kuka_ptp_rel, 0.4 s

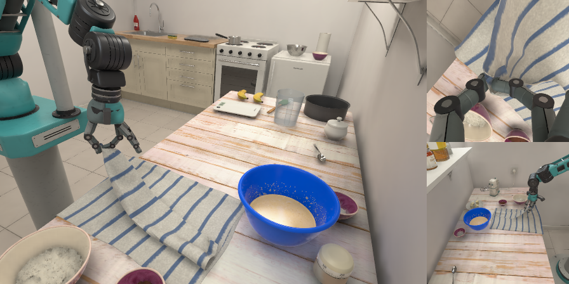R joints -87 44 86 14 56 -62, 101 520 146, 13 -12 -98, -72 67 -18, 0, tips 0 -13 123, 19 77 115, 0 0 115, -19 78 115. Camera 470 960 461, -81 -34 -48, -41 91 5

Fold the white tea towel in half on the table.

PTP_REL {A1 2.49, A2 0.17, A3 4.14, A4 -2.21, A5 -4.73, A6 1.31}
